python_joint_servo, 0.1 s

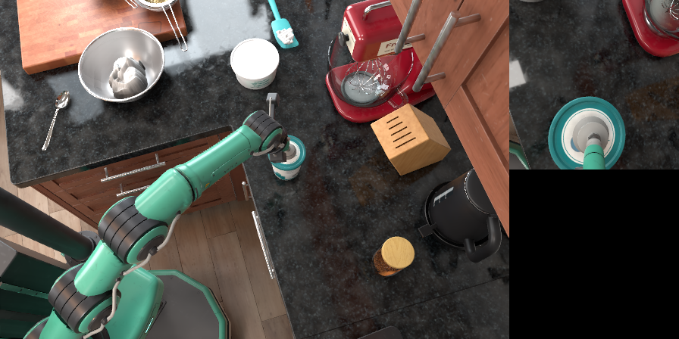R joints -75 50 -1 62 0 48 135, 232 642 95, 9 33 -94, 85 46 25, 40. Torso joints 724. Camera 430 207 1184, -22 30 -93, 87 49 -5
arm.servo_j([-1.308, 0.867, -0.011, 1.089, 0.000, 0.842, 2.348])
arm.gripper.move(0.040)
torso.move(0.724)

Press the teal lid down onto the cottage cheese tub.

arm.servo_j([-1.307, 0.761, 0.024, 1.205, 0.000, 0.740, 2.347])
